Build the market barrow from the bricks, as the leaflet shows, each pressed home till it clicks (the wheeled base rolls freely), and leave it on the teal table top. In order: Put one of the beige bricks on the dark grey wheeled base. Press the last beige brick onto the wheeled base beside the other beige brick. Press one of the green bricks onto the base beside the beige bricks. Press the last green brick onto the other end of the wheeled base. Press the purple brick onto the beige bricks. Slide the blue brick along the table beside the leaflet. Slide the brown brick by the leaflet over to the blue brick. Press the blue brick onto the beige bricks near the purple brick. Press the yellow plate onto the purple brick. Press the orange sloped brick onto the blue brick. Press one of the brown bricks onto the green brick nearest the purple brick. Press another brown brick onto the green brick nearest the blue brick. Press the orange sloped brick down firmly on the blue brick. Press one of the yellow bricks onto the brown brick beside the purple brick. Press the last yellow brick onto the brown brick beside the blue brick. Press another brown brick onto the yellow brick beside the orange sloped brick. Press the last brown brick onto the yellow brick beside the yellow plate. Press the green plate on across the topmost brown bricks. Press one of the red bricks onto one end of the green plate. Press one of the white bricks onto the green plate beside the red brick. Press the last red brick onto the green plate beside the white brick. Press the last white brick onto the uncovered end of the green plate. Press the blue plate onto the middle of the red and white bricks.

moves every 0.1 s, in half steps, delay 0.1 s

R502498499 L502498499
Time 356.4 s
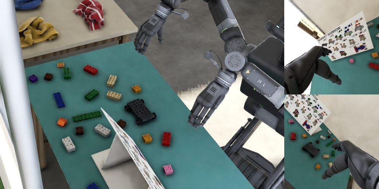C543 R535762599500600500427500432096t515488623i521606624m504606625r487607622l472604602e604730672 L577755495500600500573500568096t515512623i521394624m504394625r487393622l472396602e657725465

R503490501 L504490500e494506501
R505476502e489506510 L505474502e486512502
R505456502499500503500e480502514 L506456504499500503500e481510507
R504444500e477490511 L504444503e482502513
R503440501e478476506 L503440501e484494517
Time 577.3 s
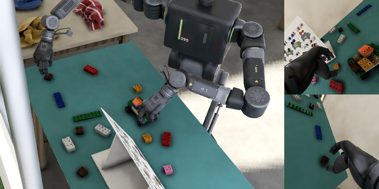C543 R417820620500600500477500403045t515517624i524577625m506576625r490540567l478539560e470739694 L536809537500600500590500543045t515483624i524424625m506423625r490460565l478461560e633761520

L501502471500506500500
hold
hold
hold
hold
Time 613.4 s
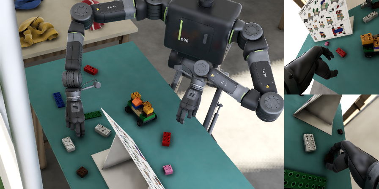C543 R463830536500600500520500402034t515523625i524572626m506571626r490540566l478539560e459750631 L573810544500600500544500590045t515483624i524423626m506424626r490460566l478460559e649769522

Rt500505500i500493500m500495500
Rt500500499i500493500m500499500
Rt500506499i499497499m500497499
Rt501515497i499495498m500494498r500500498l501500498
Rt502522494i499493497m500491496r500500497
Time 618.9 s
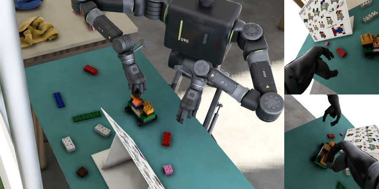C543 R523806575500600500557500418026t515526624i524567625m506567625r490543556l478542551e457741651 L573810544500600500544500590045t515483624i524423626m506424626r490460566l478460559e649769522

hold
R501496502500498500500
hold
R501498502
R501500502
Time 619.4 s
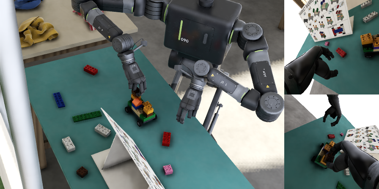C543 R523805576500600500558500418026t515526624i524567625m506567625r490543556l478542551e457740651 L573810544500600500544500590045t515483624i524423626m506424626r490460566l478460559e649769522

R501504502
R503506501
R503506501
R503504501
hold
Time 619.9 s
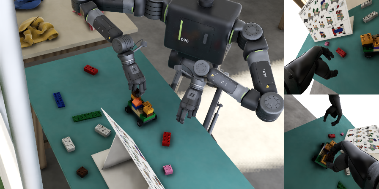C543 R523807576500600500558500418026t515526624i524567625m506567625r490543556l478542551e457741651 L573810544500600500544500590045t515483624i524423626m506424626r490460566l478460559e649769522

R499500498
R499502498
R500506500
R501510502e499494498
R499512503e501498497
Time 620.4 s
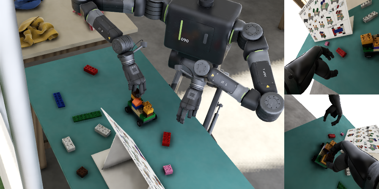C543 R523807576500600500558500418026t515526624i524567625m506567625r490543556l478542551e457741651 L573810544500600500544500590045t515483624i524423626m506424626r490460566l478460559e649769522

R499512503
hold
hold
R498512501t502525492i498488497m500488496 L496490491500510500500
R499516503t503531489i498485496m500485495 L491482482500520500500
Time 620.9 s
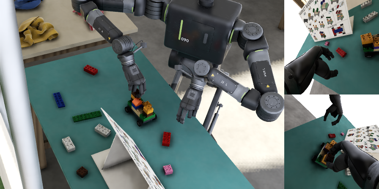C543 R523808576500600499558499418026t515526624i524567625m506567625r490543556l478542551e457741651 L573810544500600500544500590045t515483624i524423626m506424626r490460566l478460559e649769522

R497516504t503532488i498484495m499485494 L489474472500528500500
R497514504t502525492i499488497m499488496 L486470467500534500500
R500506500t500508498i499496499m500496499 L484468466500538500500
R502498499t500499500i500501500m501500500 L483468464500538500500
R502498499t500499500i500502500m500502500 L484470468500536500500
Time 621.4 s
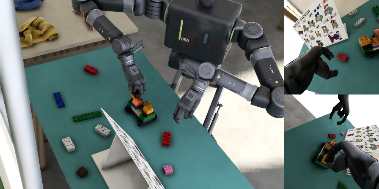C543 R523808576500600500558500418027t515525624i523567625m506567625r490543556l478542551e457741651 L570803537500600500567500574045t515483624i524423626m506424626r490460566l478460559e657761521

R500498500t500499500i500502500m500502500 L487470468501532502500
Rt500499500i500502500m500502500 L490476478501526502500
R501494502t500495500i500505500m500506500r500499502l500499501 L493480481501520502500e514478502
R503478501t500493500i500506500m500507500r501497503 L496488491500512500500
R496464497498498501500t500498500i500502500m500502500r500499506l501498505
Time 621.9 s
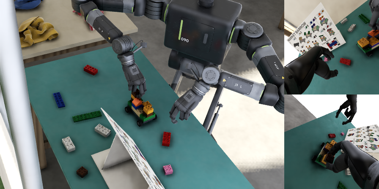C543 R523807576500600500558500418036t515521624i524573625m507573625r490542557l478541551e457741651 L566798531500600500582500557045t515483624i524423626m506424626r490460566l478460559e662755522

R470460483500496500500t500497500i500503500m500503500r500499504l501499503
R439466469500494500500l501499506
R415488457500490500500r500501504
R404510453500490500500r500501504l500499504
R401524450500490500500
